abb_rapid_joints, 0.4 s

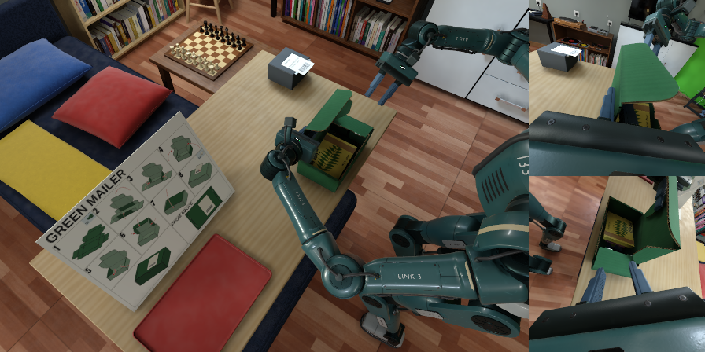R joints 60 62 -56 107 -74 66 -85, 466 -181 982, 15 67 -73, 81 33 48, 42. L joints 56 28 -53 69 -55 64 -75, 561 28 974, 0 -97 -26, -100 -1 1, 9. Torso joints 378. Base. Camera 322 618 1704, 30 -44 -85, -82 -57 0
T_ROB_R: MoveAbsJ [60.2,62.0,-56.3,106.9,-74.1,66.0,-84.6], vmax, fine, tool0;
T_ROB_R: g_MoveTo 41.9;
T_ROB_L: MoveAbsJ [56.5,28.0,-52.6,68.9,-54.6,63.5,-74.8], vmax, fine, tool0;
T_ROB_L: g_MoveTo 9.4;
Set_torso [378.0];
Set_base [0.0,0.0,0.0];

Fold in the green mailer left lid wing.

T_ROB_R: MoveAbsJ [59.5,62.9,-62.2,121.8,-107.2,60.3,-86.3], vmax, fine, tool0;
T_ROB_L: MoveAbsJ [56.3,28.3,-52.6,69.3,-54.7,63.0,-74.5], vmax, fine, tool0;
T_ROB_L: g_MoveTo 0.0;
